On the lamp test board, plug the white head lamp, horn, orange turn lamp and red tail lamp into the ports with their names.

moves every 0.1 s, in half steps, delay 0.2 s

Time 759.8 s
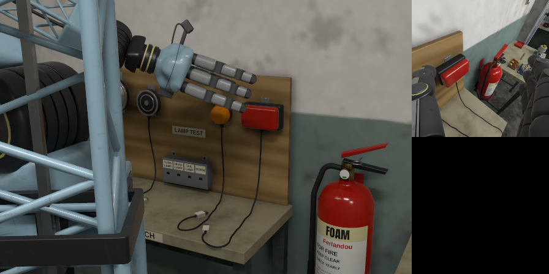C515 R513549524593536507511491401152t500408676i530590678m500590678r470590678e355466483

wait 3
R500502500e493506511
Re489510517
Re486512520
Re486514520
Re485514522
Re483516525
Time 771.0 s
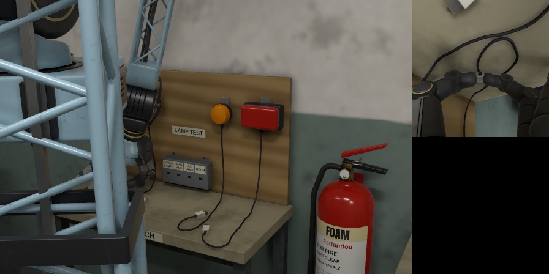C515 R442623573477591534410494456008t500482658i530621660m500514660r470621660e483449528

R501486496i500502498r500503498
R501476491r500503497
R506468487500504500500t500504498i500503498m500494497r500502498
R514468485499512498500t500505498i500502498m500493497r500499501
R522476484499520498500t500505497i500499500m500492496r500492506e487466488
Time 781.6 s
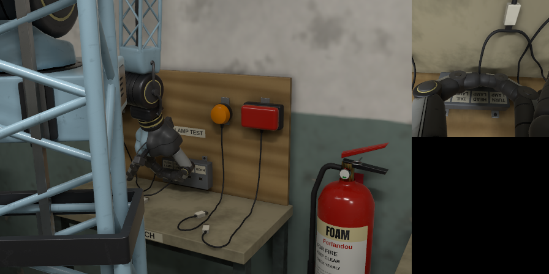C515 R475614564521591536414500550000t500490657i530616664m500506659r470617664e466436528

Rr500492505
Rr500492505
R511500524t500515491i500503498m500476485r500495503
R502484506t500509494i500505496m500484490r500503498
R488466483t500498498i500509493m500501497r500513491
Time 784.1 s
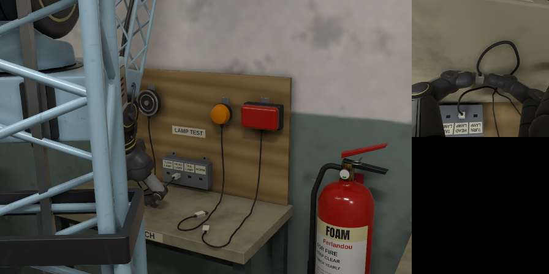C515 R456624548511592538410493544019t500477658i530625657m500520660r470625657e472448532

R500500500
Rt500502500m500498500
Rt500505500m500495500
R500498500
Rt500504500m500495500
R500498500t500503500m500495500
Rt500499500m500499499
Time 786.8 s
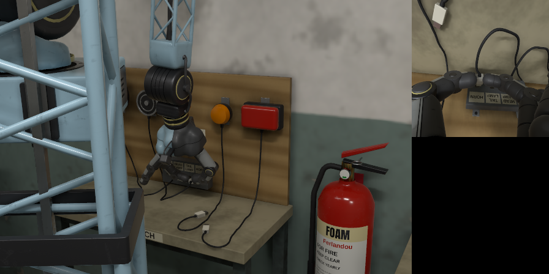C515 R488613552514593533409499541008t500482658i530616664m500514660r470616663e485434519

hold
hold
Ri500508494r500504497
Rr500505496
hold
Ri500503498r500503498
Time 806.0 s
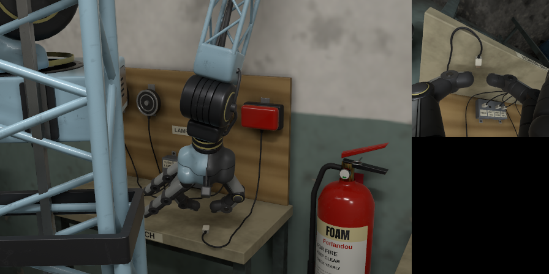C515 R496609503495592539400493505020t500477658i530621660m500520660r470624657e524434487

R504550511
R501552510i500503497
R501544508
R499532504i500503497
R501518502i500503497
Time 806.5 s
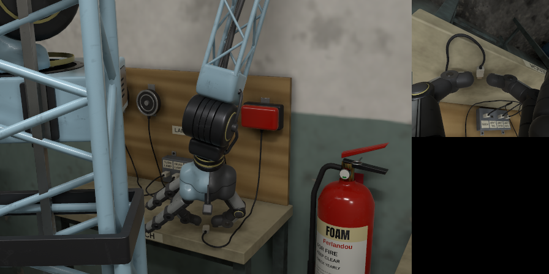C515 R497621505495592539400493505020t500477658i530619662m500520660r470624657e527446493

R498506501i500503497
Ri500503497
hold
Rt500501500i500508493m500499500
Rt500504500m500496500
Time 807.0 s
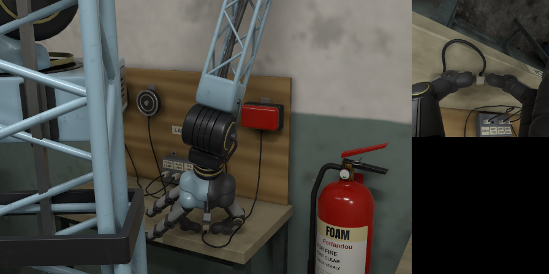C515 R497623506495592539400493505020t500477658i530616664m500520660r470624657e527449495

R499498498t500505500m500495500
Rt500505500m500495500
R499500498t500504500m500495500
Rt500504500m500495500
Rt500501498i500503497m500495497r500499501
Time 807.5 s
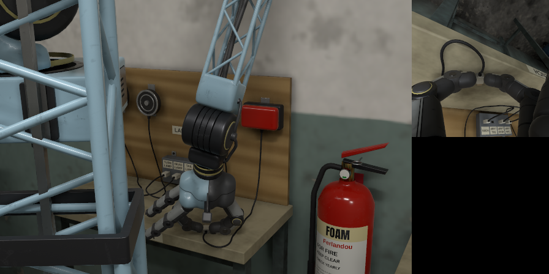C515 R497623505495592539400493505010t500482658i530621660m500515661r470624657e527449494

Rt500501498i500501499r500496503
Rt500503498m500494497r500495505
R500498500i500501499r500495504
R500494500i500501499r500496503
R499484498
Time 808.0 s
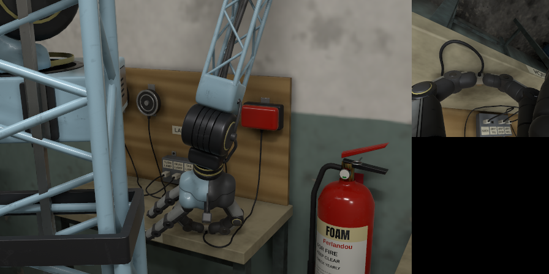C515 R497623505495592539400493505008t500482658i530619662m500514660r470620661e527449494

R499472496e498470482
R495456498
R494442502
R484448527498508501500
R473464561497518499500
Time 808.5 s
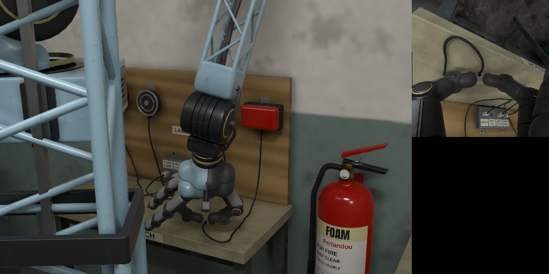C515 R496614505496592539400493505008t500482658i530618663m500514660r470617663e524439491

R465482587497524497500e414470569
R465492598495526498500e405482574
R465498599495528498500e399486574
R468500601496530495500e394490572
R467500599496528495500
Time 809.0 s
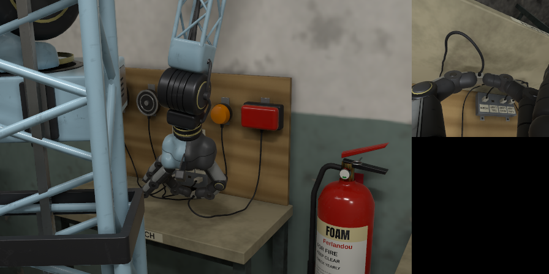C515 R488609526505593536404495526008t500482658i530618663m500514660r470617663e502430506

R467500597497526497500
R470504589497522497500
R476510581497518497500
R487516564499510498500
R498522543
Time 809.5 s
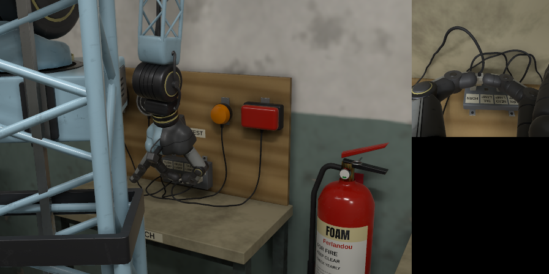C515 R480610551515594531412498547008t500482658i530618663m500514660r470617663e475430521

R506518521500500500500e500520513
Re505508502
R500500500
hold
Ri500505496r500502499
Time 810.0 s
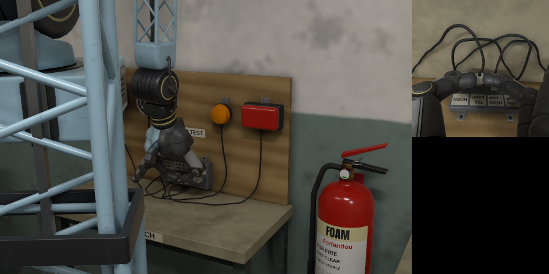C515 R480613557516594530413499549008t500482658i530618663m500514660r470617663e472434524

Rr500507494
Ri500505496r500506495
Ri500505496
Ri500504496
hold
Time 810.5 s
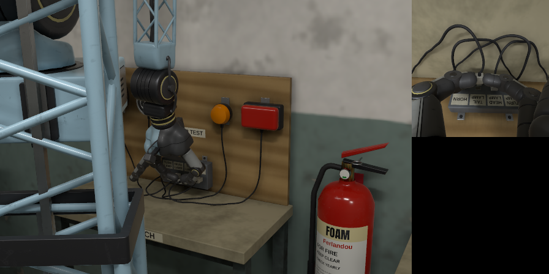C515 R480613557516594531413499549008t500482658i530623659m500514660r470624658e473434524

Ri500504497
hold
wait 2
R504500505500502500500
R506500511501504502500
R507500513501504502500
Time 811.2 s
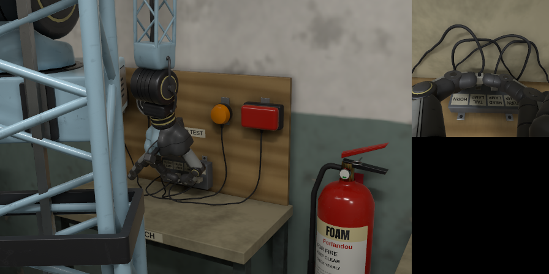C515 R480613557516594531413499549008t500482658i530626655m500514660r470624658e472434524

R508500510
R505500509
R505500509
R505500507
R504498505
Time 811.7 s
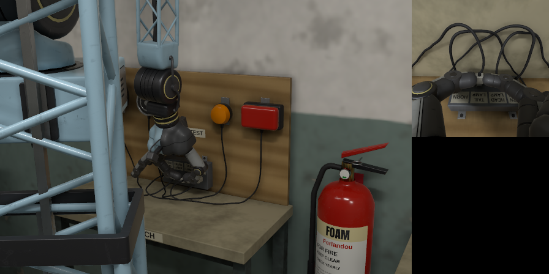C515 R482613560516594530414498551008t500482658i530626655m500514660r470624658e473434524

R505500507
R505500509
R505500509
R506500511i500498502
R506500511
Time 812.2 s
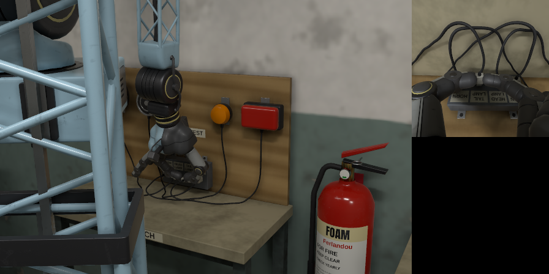C515 R482613561515594530414498551008t500482658i530626655m500514660r470624658e473434524

R505502509i500498502
hold
hold
R496500489
R490496472
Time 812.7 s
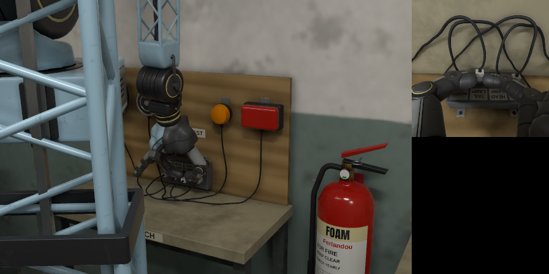C515 R483613562516594531414498551007t500483658i530624657m500513660r470624658e472434524

R484494448502500499500e521492488
R483492434502498499500
R486492424503496501500
R491494420503494501500
R493498420503492501500
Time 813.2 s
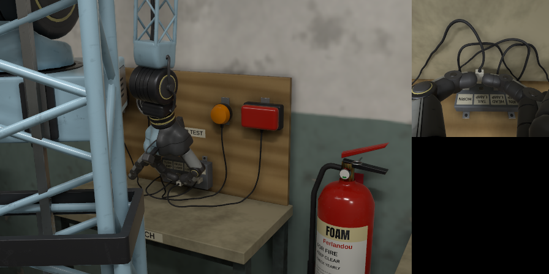C515 R480612550516594532413498550007t500483658i530624657m500513660r470624658e478432521

R493506422503492501500e552518486
R490520429503494501500e554536496
R489532440503494501500
R491534457
R494528470
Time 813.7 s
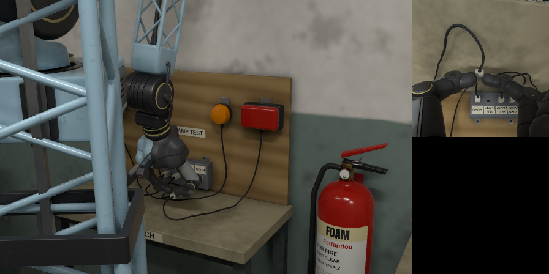C515 R477614530513593535411496544007t500483658i530624657m500513660r470624658e490438519

R496516484
hold
hold
hold
hold
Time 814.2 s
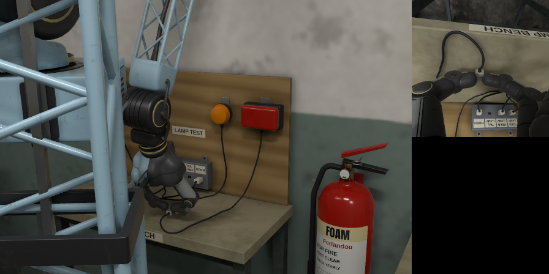C515 R476619525512593536410495543007t500483658i530624657m500513660r470624658e493444521

R500512500
R500522500
R501518502
hold
R499500498
hold
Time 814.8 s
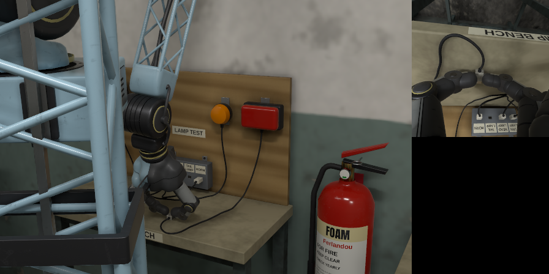C515 R476622525512593536410495543007t500483658i530624657m500513660r470624658e493447523

hold
Rt500502499m500497498
Rt500501500m500499500
Rt500499500m500501500
hold
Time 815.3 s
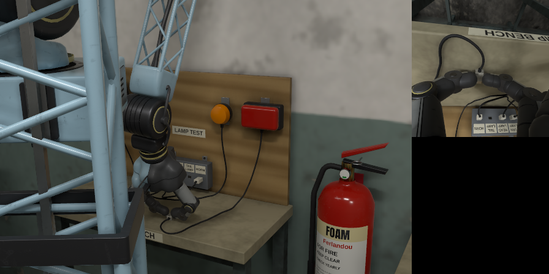C515 R476622525512593536410495543007t500483658i530624657m500513660r470624658e493448523

Rt500498500m500502500
Rt500497500m500504500
Rt500495500m500506500
Rt500497500r500501499
hold
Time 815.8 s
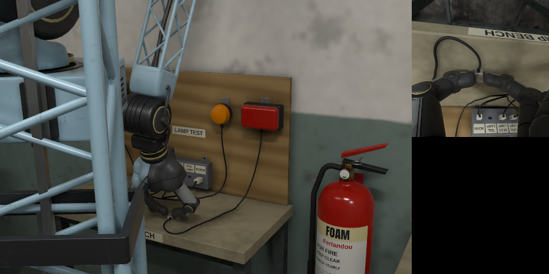C515 R476622525512593536410495543014t500480658i530624657m500517660r470624658e493448523

hold
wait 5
R499504496503498501500
R497508492503496503500
hold
hold
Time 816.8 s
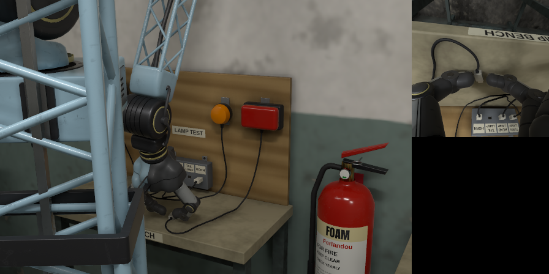C515 R476623524511592536410494543018t500478658i530624657m500520660r470625657e495449522

hold
R500500500
R502500499500498500500
R504500499500486500500
R506500500497474499500
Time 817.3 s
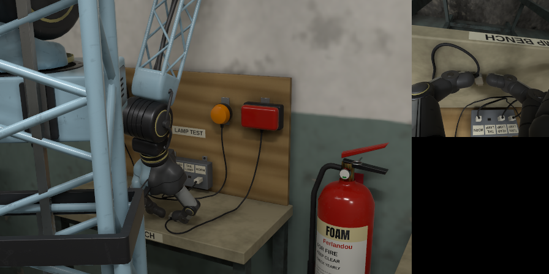C515 R476623524510592537409493542018t500478658i530624657m500520660r470625657e496450522

R506500500497470499500e515492488
R504500501498474501500
R504500499500484500500
hold
hold
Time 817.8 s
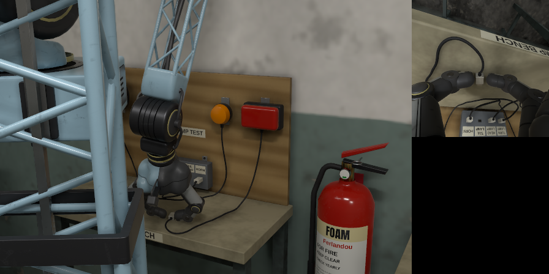C515 R477623524503593537402495521018t500478658i530624657m500520660r470625657e499448520

hold
Rt500504500m500498500
Rt500507500m500495500
R498498501m500495500
Rm500495500
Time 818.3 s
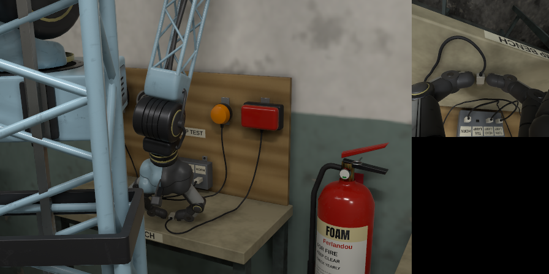C515 R477623524503593537402495520016t500480658i530624657m500519660r470625657e499448520

Rt500499500m500499500
Rt500501498i500498502m500495497r500498502
Ri500496504r500495504
Rt500503498i500495505m500494497r500494505
Ri500496503m500496499r500495504
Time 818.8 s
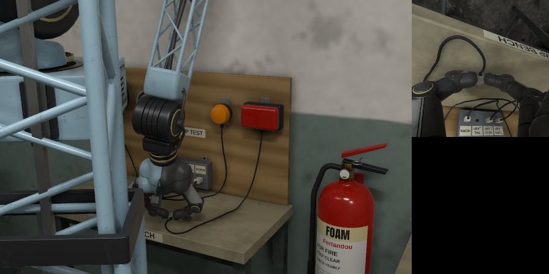C515 R477623524503593537402495520008t500483658i530624658m500514660r470624658e499448520

Ri500499501m500495498r500496503
Rt500504498i500499501r500496503
Ri500497502m500494497r500496503
Rt500505498i500498501m500493497r500496503
R500498500
R500494500t500506497i500495504m500491496r500497502
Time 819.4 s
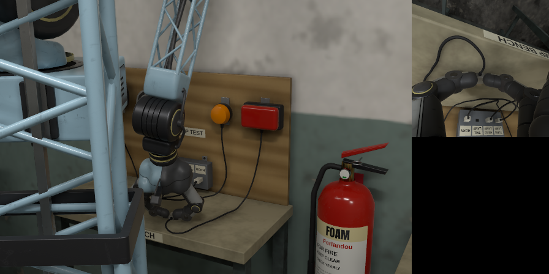C515 R477623524503593537402495520007t500483658i530618663m500514660r470615664e499448520

R499482498t500507496i500493505m500490495r500497502
R499468496
R496452499498504501500t500508496i500496503m500488494r500497502
R496444512498508501500i500497502r500497502
R502454546497516499500t500509495i500497502m500487493r500497502
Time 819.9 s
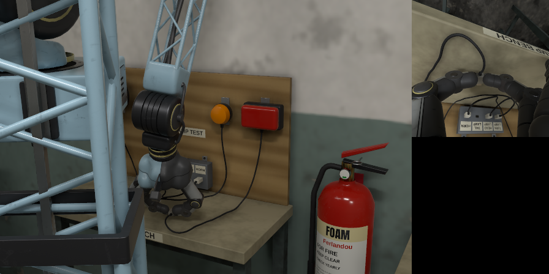C515 R476618523503593537402495521007t500484658i530612667m500514660r470611667e496440517

R507474580495524498500i500497502m500486492r500497502e432454505
R509490601493530498500t500510494i500497502m500485491r500497502e420470520
R507498604493530498500e415484528
R508504595495526498500t500511494i500497501m500483491r500497502e420498533
R508510582495520498500e432508531
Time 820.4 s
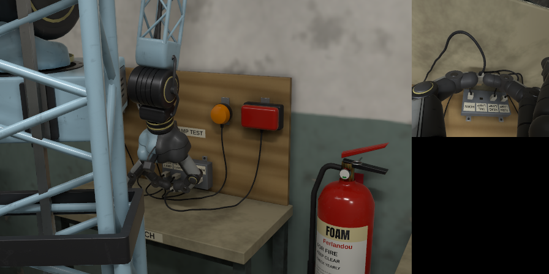C515 R478610541510594532408496540007t500484658i530608670m500514660r470607670e479429519

R511514560497512499500t500512493i500497501m500482489r500497502
R509516537
R508512516t500512492i500497502m500481488r500497502
hold
Rt500513491i500497502m500479487r500497501
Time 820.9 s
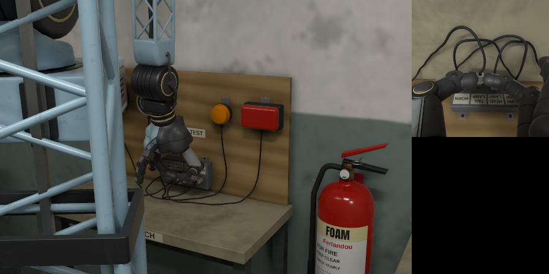C515 R480613558515595528414498551007t500484659i530604671m500514661r470604672e470433524

hold
Rt500514491i500508496m500478486r500509494
Ri500514491r500514491
Ri500514491r500514491
Ri500513490r500512491
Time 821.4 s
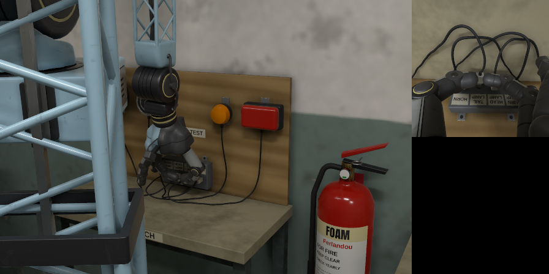C515 R480613558515595528414498551007t500484659i530605671m500514661r470605671e470433525

Ri500511491r500509494
Rr500506495
Rr500505496
hold
hold
